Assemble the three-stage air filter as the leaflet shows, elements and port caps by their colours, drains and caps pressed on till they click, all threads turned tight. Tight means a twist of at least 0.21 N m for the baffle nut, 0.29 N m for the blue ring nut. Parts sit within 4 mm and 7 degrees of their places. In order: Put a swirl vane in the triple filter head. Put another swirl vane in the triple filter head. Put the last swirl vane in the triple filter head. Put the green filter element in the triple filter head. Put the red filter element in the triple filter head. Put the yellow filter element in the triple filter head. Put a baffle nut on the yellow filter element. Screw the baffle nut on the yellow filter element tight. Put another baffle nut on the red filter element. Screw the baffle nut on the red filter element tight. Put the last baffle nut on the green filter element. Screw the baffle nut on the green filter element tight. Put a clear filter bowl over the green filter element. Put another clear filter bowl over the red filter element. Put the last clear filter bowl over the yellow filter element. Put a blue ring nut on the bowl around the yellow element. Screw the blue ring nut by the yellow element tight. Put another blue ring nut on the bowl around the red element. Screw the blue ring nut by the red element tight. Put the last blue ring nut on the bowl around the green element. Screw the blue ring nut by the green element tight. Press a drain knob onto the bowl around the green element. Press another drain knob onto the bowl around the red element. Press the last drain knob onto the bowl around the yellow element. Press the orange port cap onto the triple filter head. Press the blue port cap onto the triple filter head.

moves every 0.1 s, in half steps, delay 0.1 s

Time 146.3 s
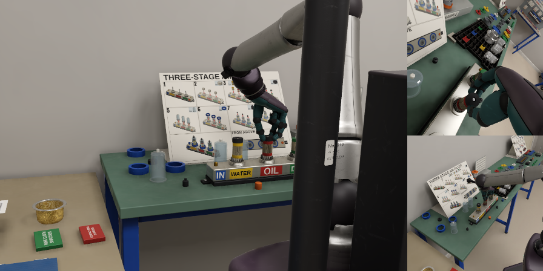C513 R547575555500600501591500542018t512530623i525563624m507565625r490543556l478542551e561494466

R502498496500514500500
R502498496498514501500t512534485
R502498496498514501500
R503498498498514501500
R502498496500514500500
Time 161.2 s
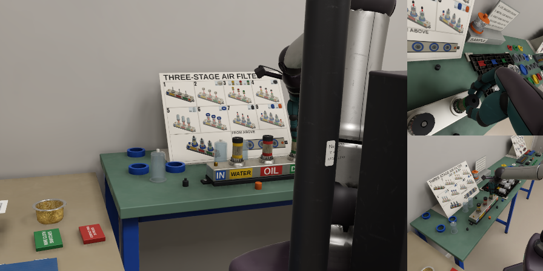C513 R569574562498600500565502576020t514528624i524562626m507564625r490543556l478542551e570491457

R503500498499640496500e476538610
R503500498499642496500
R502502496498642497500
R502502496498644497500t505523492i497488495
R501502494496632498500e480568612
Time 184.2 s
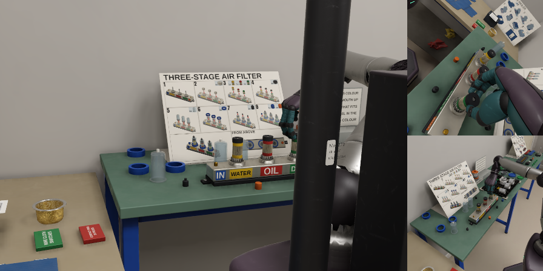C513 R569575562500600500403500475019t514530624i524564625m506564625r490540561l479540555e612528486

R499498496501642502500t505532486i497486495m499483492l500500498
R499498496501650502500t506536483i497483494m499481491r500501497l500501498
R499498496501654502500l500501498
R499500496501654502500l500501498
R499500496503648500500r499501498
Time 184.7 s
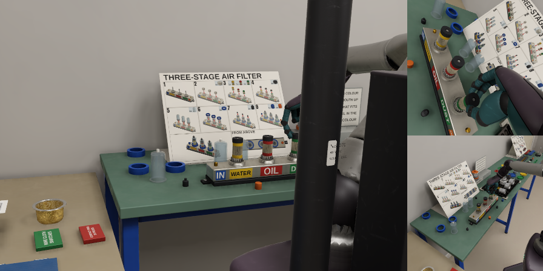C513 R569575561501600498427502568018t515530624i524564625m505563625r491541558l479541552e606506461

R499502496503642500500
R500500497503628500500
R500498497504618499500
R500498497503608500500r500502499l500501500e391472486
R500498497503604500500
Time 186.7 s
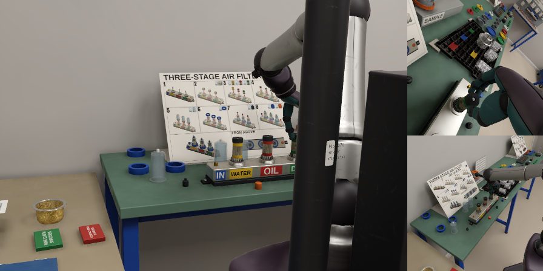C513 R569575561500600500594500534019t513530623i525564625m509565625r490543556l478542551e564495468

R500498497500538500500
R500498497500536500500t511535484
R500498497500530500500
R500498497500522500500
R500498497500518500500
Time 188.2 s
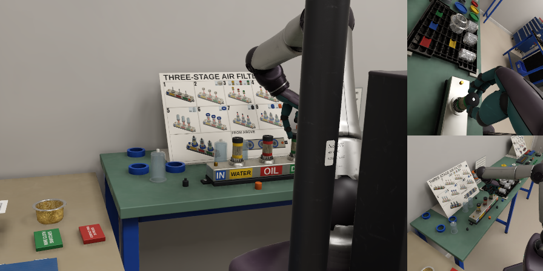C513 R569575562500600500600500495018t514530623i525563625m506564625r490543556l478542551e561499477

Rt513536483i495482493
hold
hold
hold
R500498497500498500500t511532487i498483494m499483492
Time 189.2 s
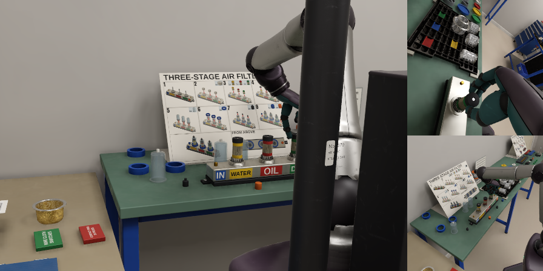C513 R569575561500600500600500500025t515527624i524568625m506567625r490543556l478542551e562499476

Ri500509500r500498506l501498505
Rt500495500i500503500r500498504l500499503
Rt500499500r500497504l501498505
Rt500501500i500497500r500498504l500499504
R502500499
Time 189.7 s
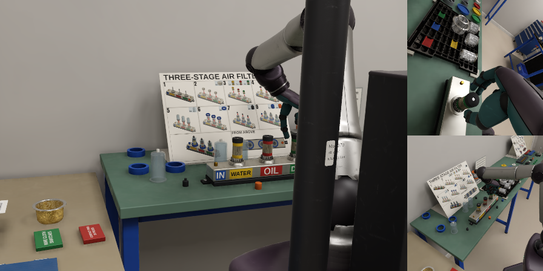C513 R569575561500600500600500500037t515521624i523573625m506573626r490540562l478539557e562499476

hold
Rr500500502l501500501
Rl501500501
R502498499r500501501
Rr500501501
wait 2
R502484499
R499468498500498500500t500499500i500501500
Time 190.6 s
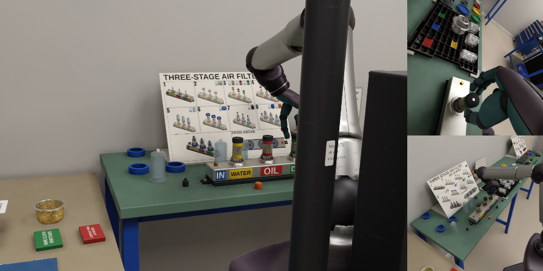C513 R569575562500600500600500500036t515521624i523572625m506573626r490540566l479539559e562499476

R486454505500488500500
R470452513500474500500t500498500i500503500m500502499
R448464528500456500500m500502499
R430480537500440500500t500497500i500503500m500504500
R410500547500430500500
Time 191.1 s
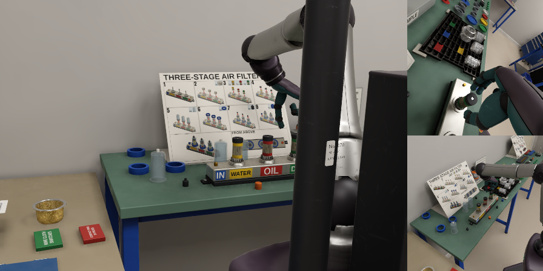C513 R562568565500600500598500520041t515519624i523575625m506575625r490540566l479539559e560498474

R393514555501424502500t500496500i500503500m500503500
R384526559501424502500m500502500e494516528
R384532559501424502500t500497500i500503500m500503500
R396534552501430502500
R416532542501438502500t500498500
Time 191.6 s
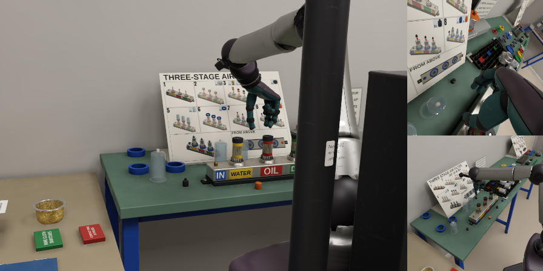C513 R540572577500600499576500565049t515515624i523579625m506579625r490540566l479539559e559500479

R444528528503452500500
R467524516503468500500
R485516507501482502500
hold
hold
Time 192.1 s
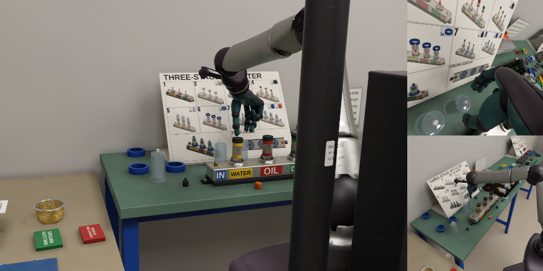C513 R533577581500600500559500581051t515514624i523579625m506580625r490540566l479539559e559502481

hold
hold
R502514499t501502500
R502530499t500501500
R502546499t501506500i500498500m500498500
R502552499t500502500i500497500m500497500
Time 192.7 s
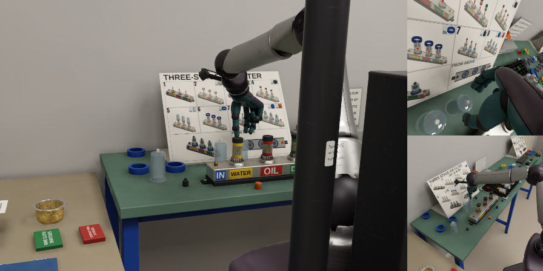C513 R533580581500600500559500581050t515515624i523579625m506580625r490540566l479539559e559502482

R502548499t500505500
R502540499i500496500m500496500
R502524499502502499500t500504500i500496500m500495500
R500512497500504500500t500503500i500496500
R500504497500506500500t500503500i500496500m500495500
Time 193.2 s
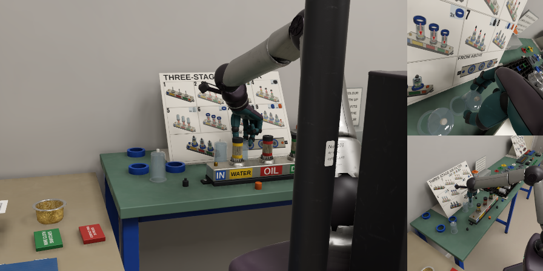C513 R533588581500600500559500581038t515520624i523574625m506574625r490540566l479539559e558504484

R502502499500506500500t500503500i500496500m500495500
R502500499t500499500i500499500
Rt500505499i500499500m500499499
R500500497500502500500t501512497i500496499m500497498r500500497l500500498
Rt501516497i499494499m500495498
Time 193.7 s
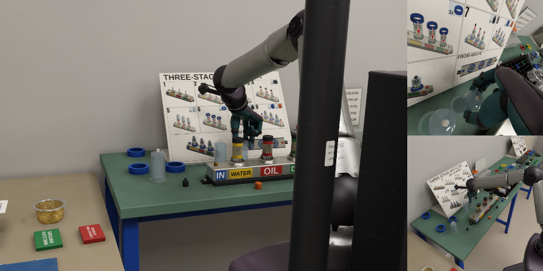C513 R533588581500600500561500579035t515521624i523571625m506571625r490540566l479539559e557504485

Rr500500497l501500497
Ri499493499m500493499r500500497l501501497
R502496499t501514497m500492498r500500497
R502480499i499492498r500500497l500500498e507498499
R503456498t501515497r500500497l500500498e511492491
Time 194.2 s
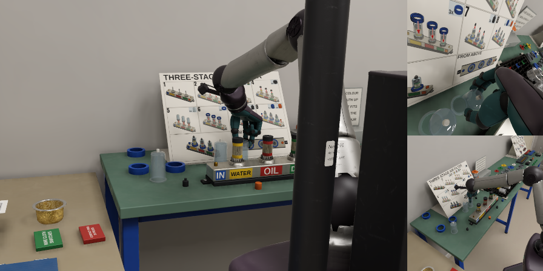C513 R532588581500600500562500579033t515523624i523571625m506571625r490540561l479540555e557504485

R517420492l500500498e518480474
R534390481r500501497l500501498e525470453
R564374465500498500500t501516496l500501498
R592374449500496500500
R616386438500496500500
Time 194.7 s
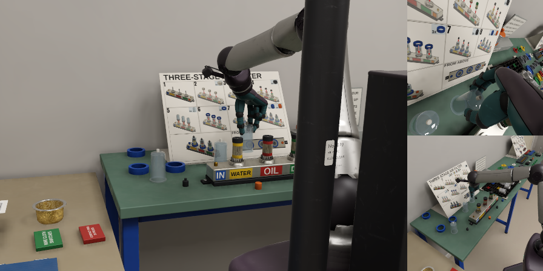C513 R538571578500600500561500579032t515523624i523571625m506570625r490541557l479541552e562498474

R630400430500496500500r499501499l500501499
R632420428500496500500
R627444432499496498500
R598478447r500502500
R564508465
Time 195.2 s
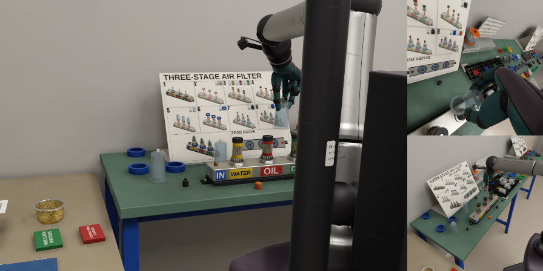C513 R563554565500600500559500581032t515523624i523571625m506570625r490542556l478542551e567490453

R533518480
R515514491
hold
hold
hold
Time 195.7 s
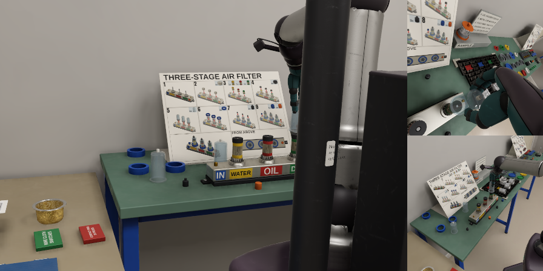C513 R569556562500600500559500581032t515523624i523571625m506570625r490543556l478542551e566490451

hold
R500508497
R501516494
R501524494
R500528497
R500540497
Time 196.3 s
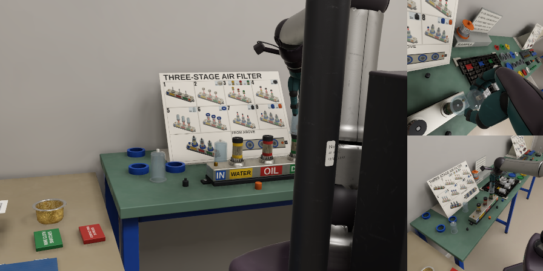C513 R569559561500600500559500581032t515523624i523571625m506570625r490543556l478542551e566490451

R500552500
R502562499
R502564499
R500556497
R500544497501498502500
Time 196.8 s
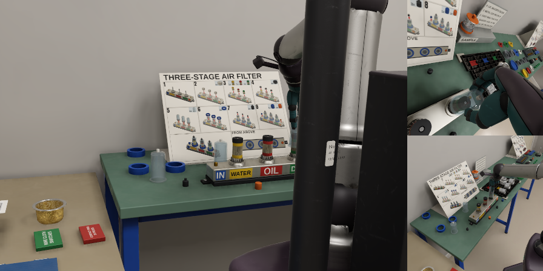C513 R569570561501600500559500581032t515523624i523571625m506570625r490543556l478542551e567491454

R500526497
hold
hold
hold
hold
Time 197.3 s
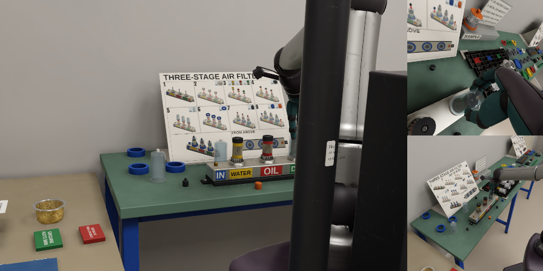C513 R569574561500600500558500581032t515523624i523571625m506570625r490543556l478542551e567491455

R500500497500498500500t501508499i500496500m500496499
R500500497500494500500t499500500i500499500m500499500
Rt500498500i500502500m500502500
R502498499t500496500i500504500m500504500
Rt500494500i500508500m500508500r500499502l500499501
Rt500494500i500506500r500500504l500500503
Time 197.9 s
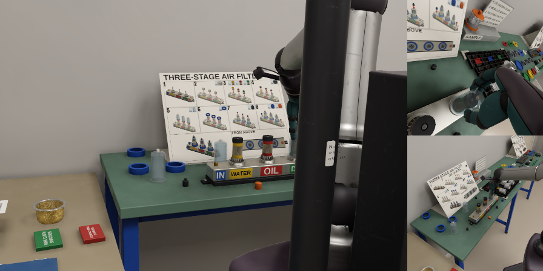C513 R569574561500600500556500583039t515520624i524574625m506573625r490543556l478542551e567491455

Rt500496500i500503500m500504500r500499504l500499504
hold
R500496497r500497504l501498505
R500482497r500498505l501498503
R499460498l501499503
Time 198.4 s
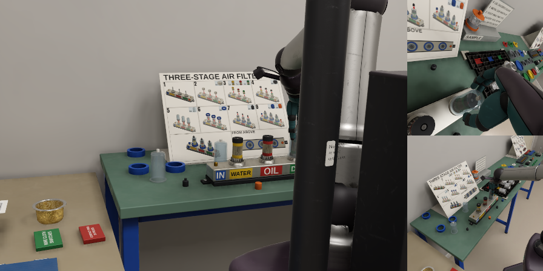C513 R569574561500600500556500583048t515515624i524578625m506579625r490541562l478540557e567491454

R496426501l500500502
R482404503r500500501
R440424514r500500501e499502508
R393462525500502500500i500501500
R360508535
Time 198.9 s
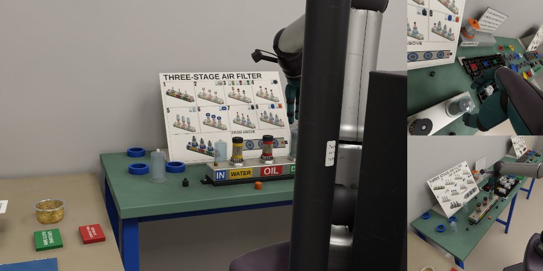C513 R564561563500600500556500583048t515515624i524578625m506579625r490540566l478539559e566490454

R347536540t500499500m500501500
R342550541500502500500
R343554538500504500500i500501500
R351554537
R368554532e449546588
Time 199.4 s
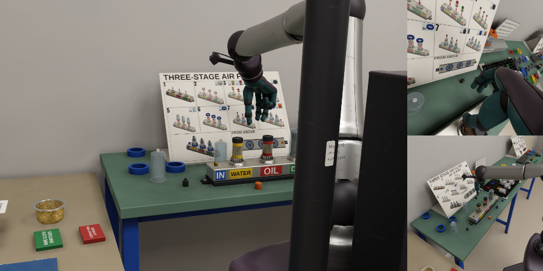C513 R534568571500600499558500582050t515514624i524579625m506580625r490540566l478539559e560497473

R399550523
R433544514
R465528507
hold
R496504501
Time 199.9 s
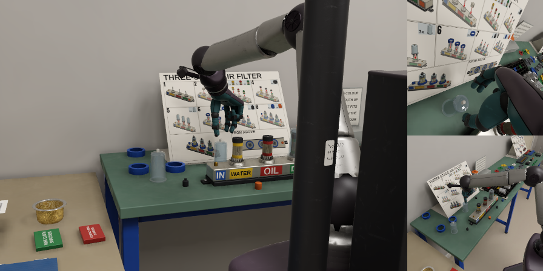C513 R517577575500600500558500581050t515514624i524580625m506580625r490540566l478539559e554502482

hold
hold
R502500499
R502502499t500502500i500499500m500499500
R502514499t500501500
R502528499i500499500
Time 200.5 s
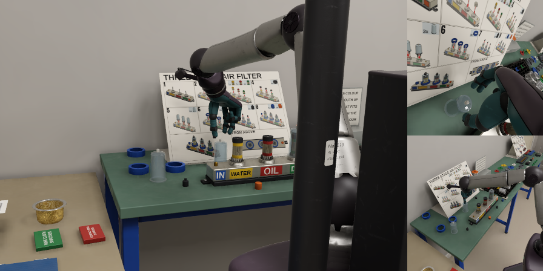C513 R516578576500600500558500581049t515515624i524579625m506579625r490540566l478539559e553503482

R503542498t500505500i500498500m500497500
R503550498t500501500i500499500m501500500
R502548496t500506500i500497500m500497500r500500499
R502540499i500495500m500495500r500500501
R502526499500504500500r500500501
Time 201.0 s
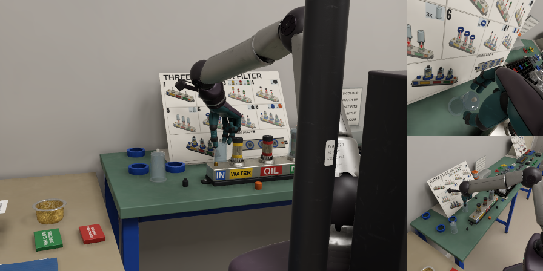C513 R516586576500600500558500581041t515520624i524576625m506576625r490540566l478539559e553504484

R502512499500506500500t500504500i500495500m500495500
R502504499501506502500t500504500i500495500m500495500
R500500497501506502500t500499500i500495500m500495500r500500499
Rt500502500i500499500m500499500
Rt501510498i499497499m500497498r500500498l501500499
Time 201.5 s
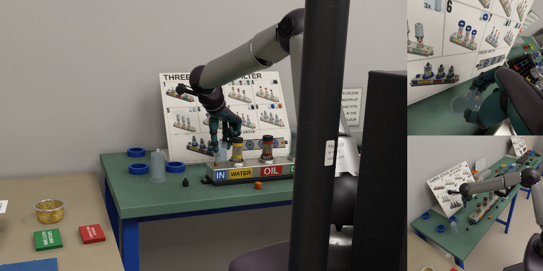C513 R516588576500600500561500579035t515520625i524571626m506570626r490540566l478539559e552505485

R502500499t502518496i499495499m500495498r500500497l501500497
Rt502519495i499493498m500493497r500500497
Ri499491498m500492498r500500497
Rt501517496i499490498r500500497l501500498
Rr500500497l501501498
Rr500500497l500500498
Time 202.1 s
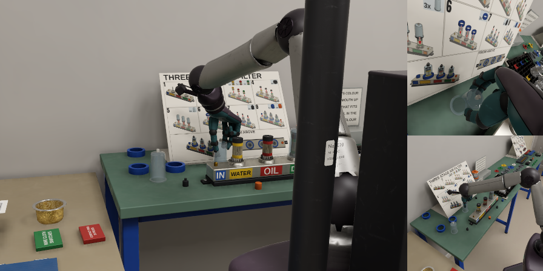C513 R516588576500600500561500579032t515524624i524571625m506570625r490540562l479539556e552505485

R502488499r500500497l500500498
R502470499
R506438495r500501498l500501498
R517404489e520478470
R536376477e530466451
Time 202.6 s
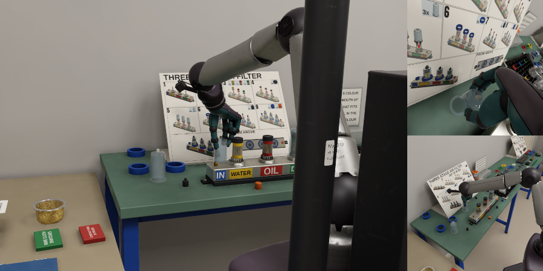C513 R517583575500600500561500579032t515523624i524571625m506570625r490540558l479540553e553503482

R559364462r500501499l500501499e541456428
R586368444499498498500
R606384428499496498500
R617410419499494498500r499501499l500501499
R622438419500494500500
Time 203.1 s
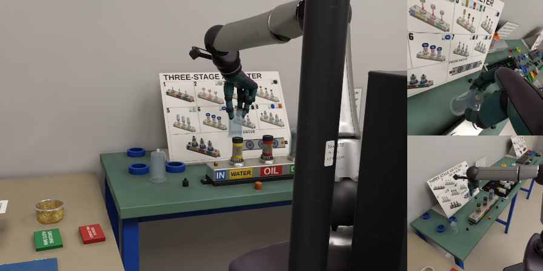C513 R531558566500600500560500580032t515523624i524571625m506570625r490541557l478541552e561493463

R605470429
R575504450
R542520470
R522520486
hold
